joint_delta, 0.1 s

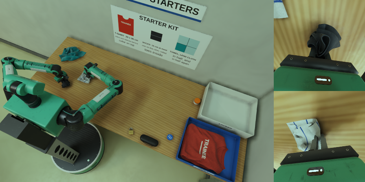R joints 78 17 -98 88 81 -67 72, 576 30 835, 0 19 -98, 1 -98 -19, 10. L joints 65 56 -90 125 67 -81 -33, 431 234 834, 0 -1 -100, -97 23 0, 20. Torso joints 647. Base. Camera -120 -740 2303, 45 17 -88, 40 -92 3

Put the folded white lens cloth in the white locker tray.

R510495491499507502504497 L503501501502505496500491 T501 B500500500
